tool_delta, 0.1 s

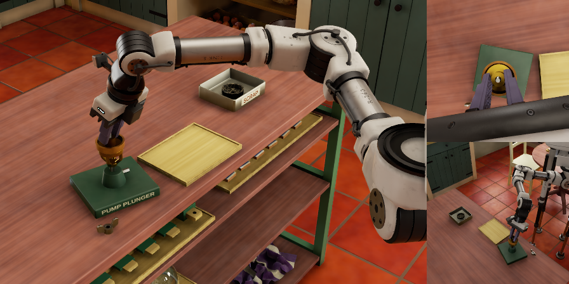R -207 706 1080, -32 92 22, 56 0 83, 21. Camera 851, 1 56 83, 100 -1 0

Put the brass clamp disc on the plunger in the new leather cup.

R500500501500500500518
